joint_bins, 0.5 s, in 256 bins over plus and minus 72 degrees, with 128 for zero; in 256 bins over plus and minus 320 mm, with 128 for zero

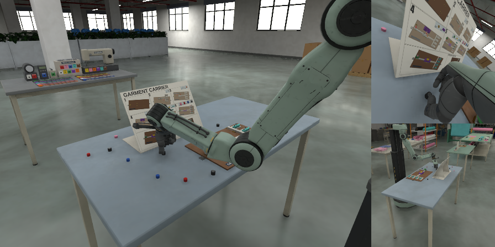R joints -27 20 86 -37 -91 64, 647 159 874, 3 -3 -100, 73 -68 4, 13, tips 22 33 128, 23 79 130, 7 52 90, -13 48 80. Torso joints 691. Base. Camera -140 573 1387, 76 -52 -40, -56 -83 0

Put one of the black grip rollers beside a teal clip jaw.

128 127 123 128 132 131 30 128 128 128 128 128 128 128 128 128 128 128 128 128 128 128 128
